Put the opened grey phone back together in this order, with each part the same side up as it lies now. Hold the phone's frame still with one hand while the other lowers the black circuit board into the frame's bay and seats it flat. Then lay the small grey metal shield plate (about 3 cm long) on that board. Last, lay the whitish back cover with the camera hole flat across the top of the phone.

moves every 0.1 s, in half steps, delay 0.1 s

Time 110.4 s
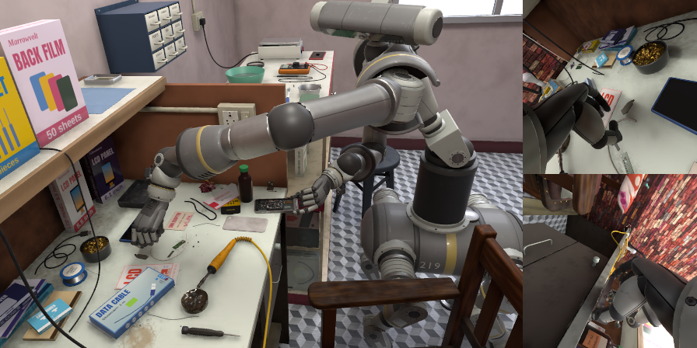C530 R516657476405531503497500400040t513504604i513574605m505538554r492536549l482535544e594665562 L425649431501600502550498586010t514477591i514445591m505464563r492466556l482467550e509577429

L478504497498482500500
L490502497498490500500
hold
hold
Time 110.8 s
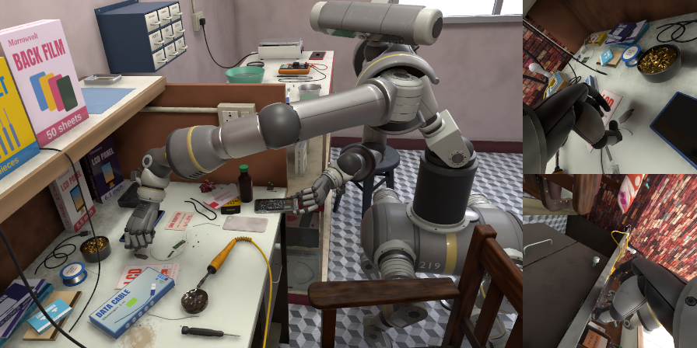C530 R516657476405531503497500400040t513504604i513574605m505538554r492536549l482535544e594665562 L422650430501600501542498591010t514477591i514445591m505464563r492466556l482467550e506579434

hold
hold
L492514497500498500500
L486528497500496500500
L486534499500496500500
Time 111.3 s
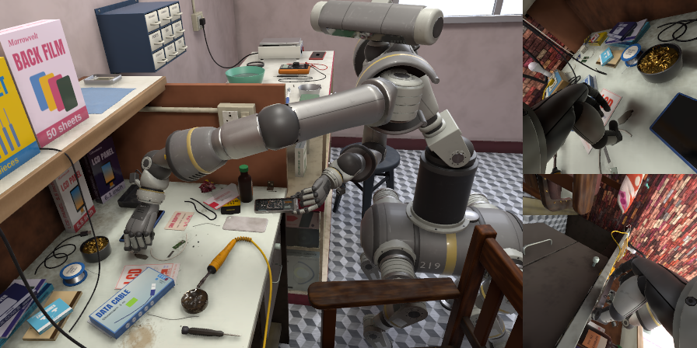C530 R516657476405531503497500400040t513504604i513574605m505538554r492536549l482535544e594665562 L421653430501600501541498591010t514477591i514445591m505464563r492466556l482467550e504582437

L490528497
L496522498
L498518500500498500500
Rt499509500 L500514500
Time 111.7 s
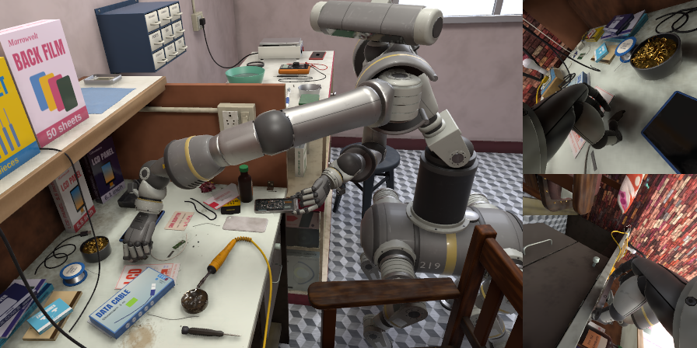C530 R516657476405531503497500400040t513504604i513574605m505538554r492536549l482535544e594665562 L420658430501600502540498592010t514477591i514445591m505464563r492466556l482467550e503586440

L500512500
L500508500
Li500499501
hold
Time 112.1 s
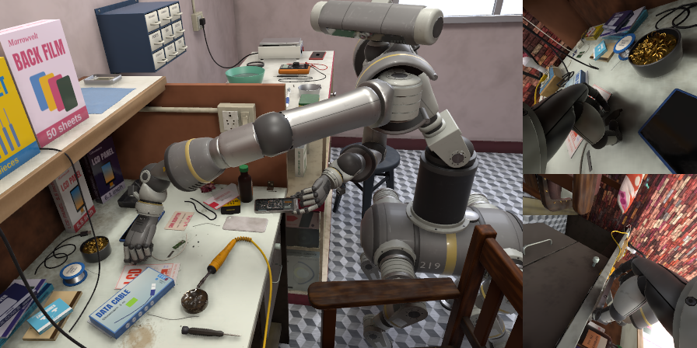C530 R517657476405531503497500400040t512504604i513574605m505538554r492536549l482535544e594665562 L420659430501600501539499592009t514476591i515445591m505464563r492466556l482467550e503587441

hold
Lt500497500i500503501
Lt500495500i500504501
hold
Li500504501
Li500504501
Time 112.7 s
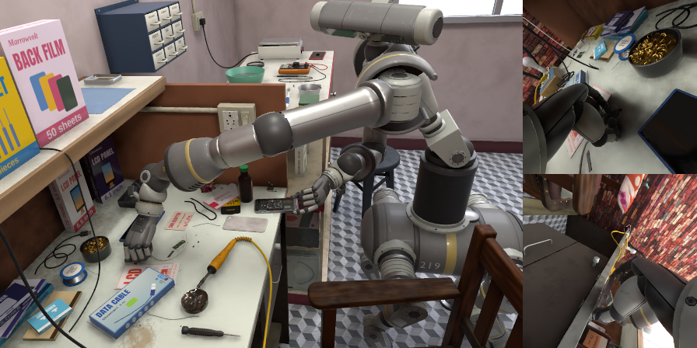C530 R517657476405531503497500400040t512504604i513574605m505538554r492536549l482535544e594665562 L419659430501600501539499592003t515472591i515449591m505464563r492466556l482467550e503587441

Lt500499500i500504501
Lt500501499i500501500m500500499r500500499
Lt501498498i501502498m500500497r500500498l501500498
Lr500500497
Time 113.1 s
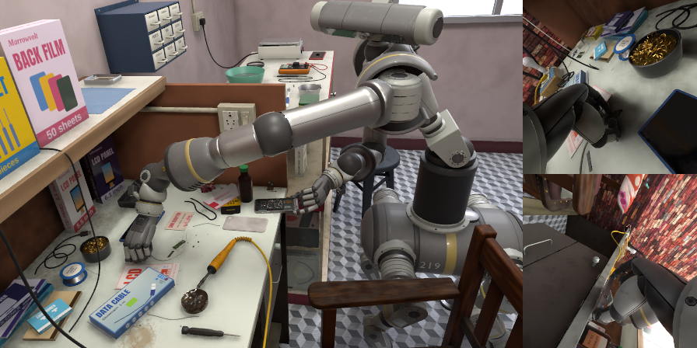C530 R517657476405531503497500400040t512504604i513574605m505538554r492536549l482535544e594665562 L419659430501600501539498592003t514473590i515451591m506464562r492466555l482467550e502587441

Lt501495498i501504499m500500497
Lm500500497r500500498l501500498
Rt501508500 Lr500500498
Li500504499m500500497r500500498l500500498
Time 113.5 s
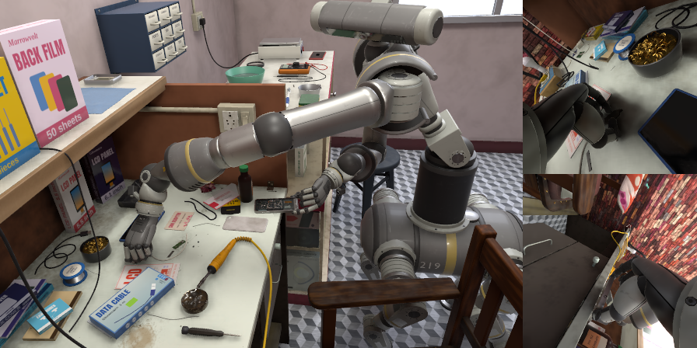C530 R517657476405531503497500400040t512504604i513574605m505538554r492536549l482535544e594665562 L419659430501600501539498592003t515473590i516451591m506463558r492466552l483467547e503587441

hold
Lm500500498r500500498l500500498
hold
hold
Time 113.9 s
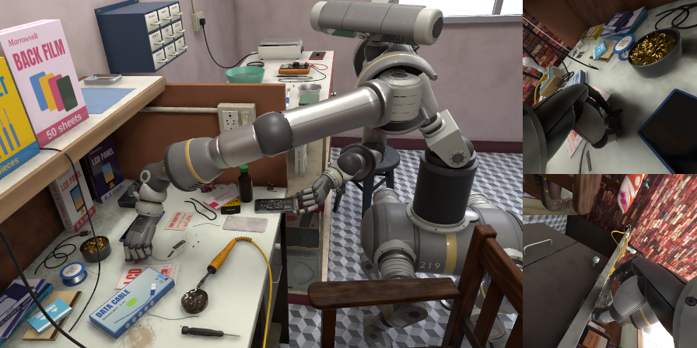C530 R517657476405531503497500400040t513504604i513574605m505538554r492536549l482535544e594665562 L419659430501600501539498592003t515473590i515451591m506463555r492466550l482467545e503587441

Lm500499499r499499499l500499499
L502502500
L502498500
L500492500
L500486500r500499499l500499500
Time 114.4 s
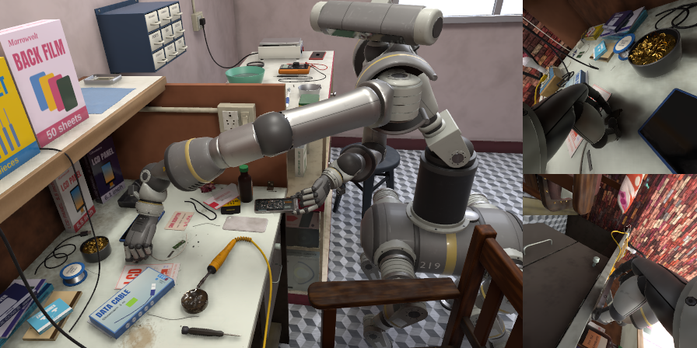C530 R516657476405531503497500400040t513504604i513574605m505538554r492536549l482535544e594665562 L420659430501600501539498592003t515473590i515451592m506462555r491466549l482466544e503586440

L500482500
L500482498
L500482500
L500482500
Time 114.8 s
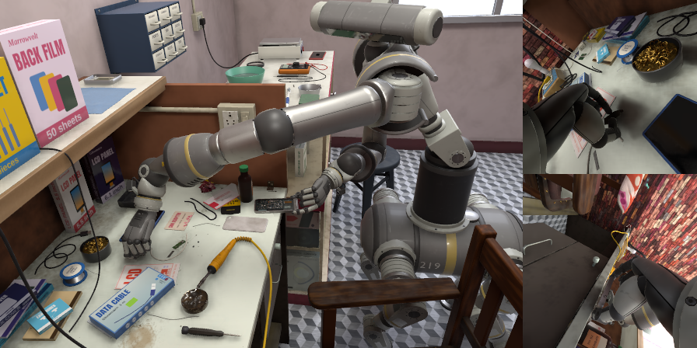C530 R516657476405531503497500400040t513504604i513574605m505538554r492536549l482535544e594665562 L420655430501600502539498592003t515473590i515451592m506462555r491465548l482465544e503584439

L500484500
L500486498
L500490500
hold
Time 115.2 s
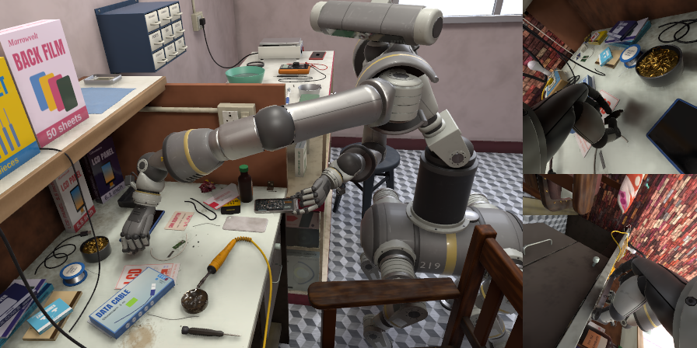C530 R516657476405531503497500400040t513504604i513574605m505538554r492536549l482535544e594665562 L419651430501600502539498592003t515473590i515451592m506462555r491465548l482465544e503582438

L500500500
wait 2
L516482503500502500500e514488473
L532464506500506500500
L542462509502516502500
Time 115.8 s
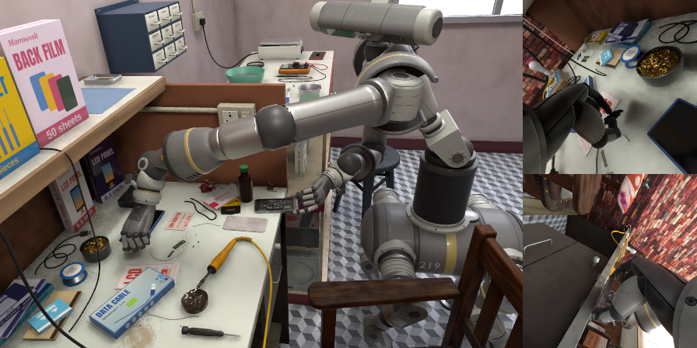C530 R516657476405531503497500400040t513504604i513574605m505538554r492536549l482535544e594665562 L422649430501600501541498591003t515473590i515451592m506462555r491465548l482465544e506579433

L545476511500526500500
Rt499509500 L543488511500532500500
L539494513500536500500
L537496512500538500500t500496499
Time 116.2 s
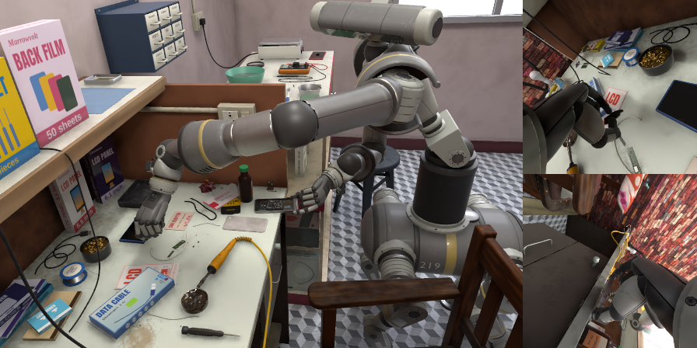C530 R516657476405531503497500400040t513504604i513574605m505538554r492536549l482535544e594665562 L431644432500600501558499581003t515473590i515451592m506462555r491465548l482465544e516574420

L535496510500538500500
L538498508500536500500
L537498510500536500500i501505497
L537498510500536500500
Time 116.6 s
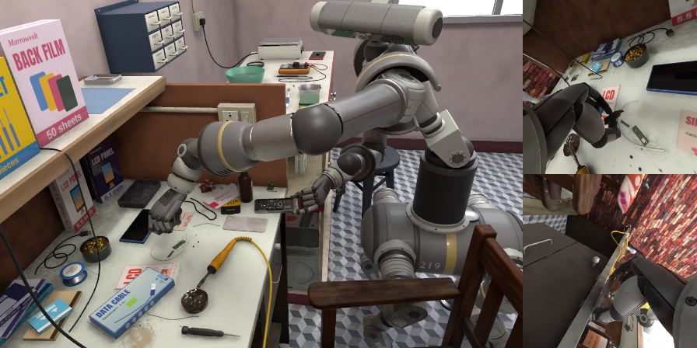C530 R516657476405531503497500400040t512504604i513574605m505538554r492536549l482535544e594665562 L439643435500600501579499562003t515473591i515451592m506462555r491465548l482465544e525573411

L535498510502536500500
L535498510502536500500
L537498510500538500500
L537496510500538500500
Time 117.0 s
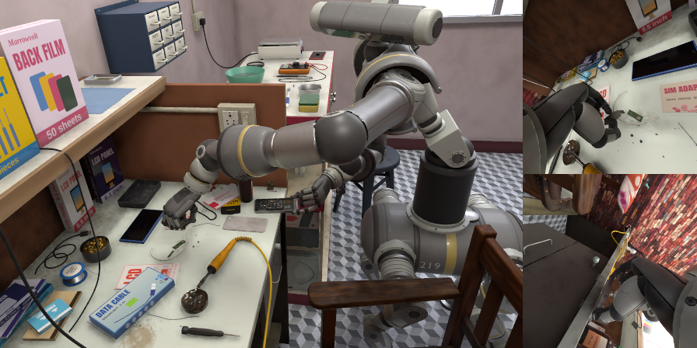C530 R516657476405531503497500400040t512504604i513574605m505538554r492536549l482535544e594665562 L447643437500600501593500538003t515473591i515452591m506462554r491465548l482465544e535575404

L537496510500536500500
L535498512500536500500
L535500512500536500500
L535498512500536500500
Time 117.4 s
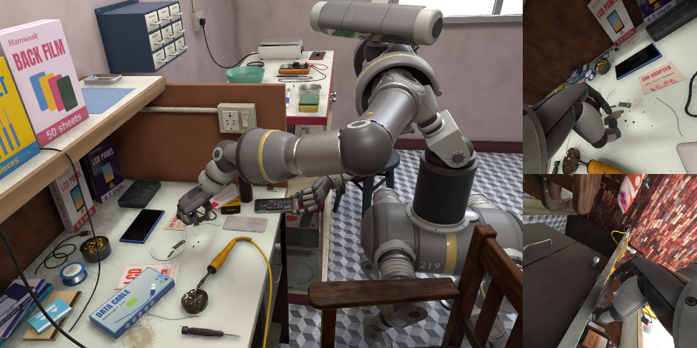C530 R516657476405531503497500400040t512504604i513574605m505538554r492536549l482535544e594665562 L455642440500600500599500510003t515473591i515452591m506462554r491465548l482465544e544578399

L535498514500536500500t500494497i501504498
L535498516500538500500
Rt501509500 L535500516500538500500
L535502516502536500500
